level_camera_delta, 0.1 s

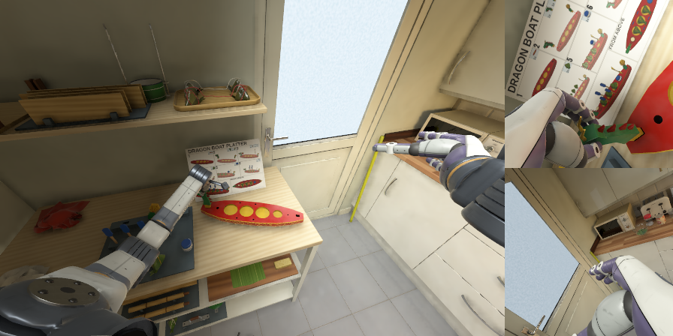R 299 184 317, -29 34 90, 95 -1 31, 96, tips 15 -12 123, 21 106 124, 4 106 125, -13 107 122, -28 104 102. L -237 636 629, -34 94 2, -11 -2 -99, 17, tips 15 -30 124, 23 -61 126, 6 -62 125, -10 -42 56, -22 -42 51. Base. Head 24 38. Camera 793, 0 62 79, 100 0 0

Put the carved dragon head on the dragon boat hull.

R500500500 L500506500500500500485t502480494i499511496m500508497r500500500l501501501 B500500500
